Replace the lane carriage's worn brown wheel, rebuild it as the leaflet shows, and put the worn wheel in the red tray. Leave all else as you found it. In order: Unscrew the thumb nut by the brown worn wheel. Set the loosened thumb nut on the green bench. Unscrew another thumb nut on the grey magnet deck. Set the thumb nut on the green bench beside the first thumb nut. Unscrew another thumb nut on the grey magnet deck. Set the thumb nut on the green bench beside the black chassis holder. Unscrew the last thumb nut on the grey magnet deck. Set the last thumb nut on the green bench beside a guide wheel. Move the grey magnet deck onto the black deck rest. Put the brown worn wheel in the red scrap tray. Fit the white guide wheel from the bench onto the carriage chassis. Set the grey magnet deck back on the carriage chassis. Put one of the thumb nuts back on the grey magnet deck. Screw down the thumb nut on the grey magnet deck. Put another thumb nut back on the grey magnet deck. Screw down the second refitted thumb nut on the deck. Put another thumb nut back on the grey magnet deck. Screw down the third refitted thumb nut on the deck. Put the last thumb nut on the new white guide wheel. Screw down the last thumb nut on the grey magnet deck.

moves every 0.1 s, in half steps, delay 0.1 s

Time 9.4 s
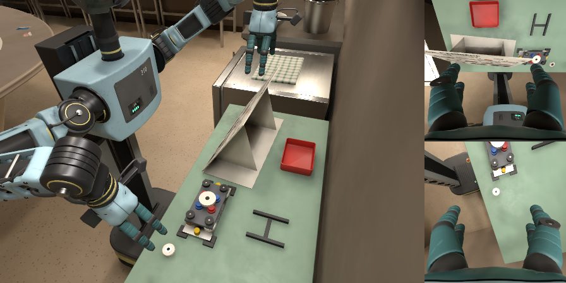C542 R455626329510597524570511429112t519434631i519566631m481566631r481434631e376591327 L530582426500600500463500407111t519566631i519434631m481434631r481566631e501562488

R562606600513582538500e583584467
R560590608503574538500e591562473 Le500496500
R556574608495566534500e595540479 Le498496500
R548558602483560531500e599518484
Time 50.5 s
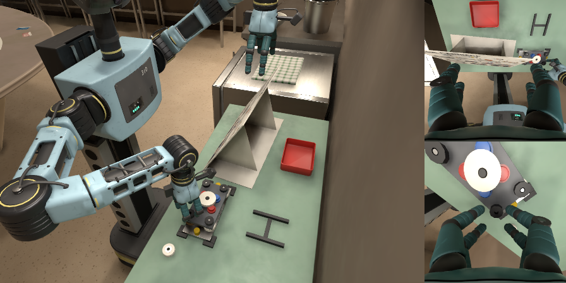C542 R474662360495600499530501404033t519475631i519525631m481524631r481476631e412599322 L530582426500600500463500407111t519566631i519434631m481434631r481566631e501561488

R488514506498580510500
R494522506500558504500
R498524506500544502500
R498518506500528500500
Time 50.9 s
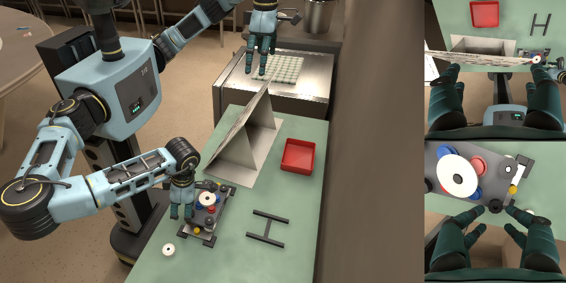C542 R472664361490599502487500401033t519475631i519525631m481524631r481476631e412600322 L531582426500600500463500407111t519566631i519434631m481434631r481566631e501561488

hold
R498504504
hold
hold
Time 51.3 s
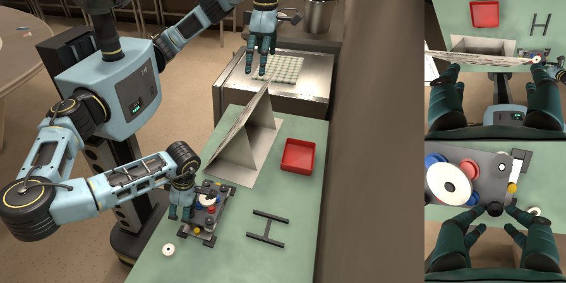C542 R472666361490599503477500403033t519475631i519525631m481524631r481476631e412600322 L530582426500600500463500407111t519566631i519434631m481434631r481566631e501561488

hold
Rt500511500i500489500m500490500r500510500
Rt500503499i500495499m500495499r500506499
Rt500504500i500497500m500497500r500504500
Rm500496500r500505500
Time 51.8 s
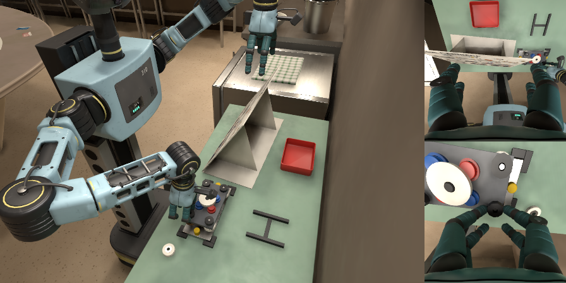C542 R472666361490599503477500403025t519479631i519521631m481519630r481481631e412600322 L530582426500600500463500407111t519566631i519434631m481434631r481566631e501561488

Rt499500500
hold
R498498498500476500500t500503499i500496499m500498499r500503499
R498498492500434500500t500509498i500489497m500491497r500509496
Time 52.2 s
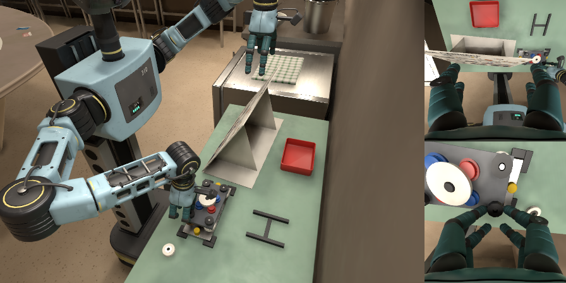C542 R472666361490599502479500402025t518480631i519521631m481516631r481485631e412600322 L530582426500600500463500407111t519566631i519434631m481434631r481566631e501561488

R499498486498392500500t500513496i500482494m500485494r500516493
R503498482498364500500t500513495i500481493m500484493r500516492e504492500
R507498482498352500500t500514495i500480492m500488494r500512494
R511498482500348500500m500491496r500509496
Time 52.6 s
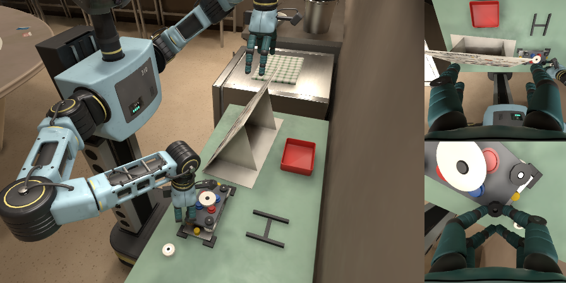C542 R472666358491599496540500408020t519482630i519518631m481507627r481495627e412600322 L530582426500600500463500407111t519566631i519434631m481434631r481566631e501561488

R514498487500346500500
R516498489500346500500
R518498493500346500500e502496502
R520494497498346500500e498494500
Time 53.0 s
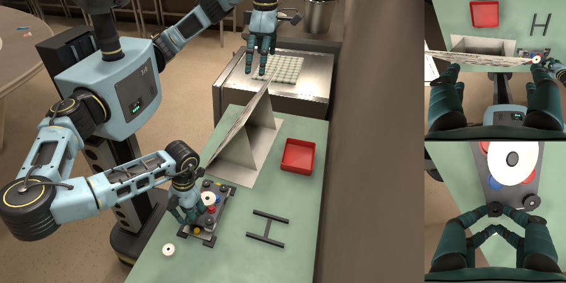C542 R475666356497599491594500466020t519483630i519518631m481507628r481495627e412600322 L530582426500600500463500407111t519566631i519434631m481434631r481566631e501561488

R518494501498370500500e498490500
R512494502498412500500e500494500
Re502498500
hold
